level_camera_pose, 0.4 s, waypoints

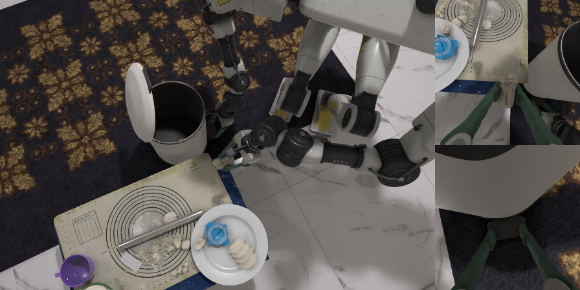R 0 1293 489, -32 94 -11, -33 0 95, 56. L 38 1000 252, -49 86 -15, -33 -2 94, 24. Camera 1330, 1 95 30, 100 -1 0
R500823372468594489467500595056 L509750313451586485467498594024

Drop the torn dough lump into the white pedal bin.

R500825372468594489467500594056 L508739317431572493484494598018
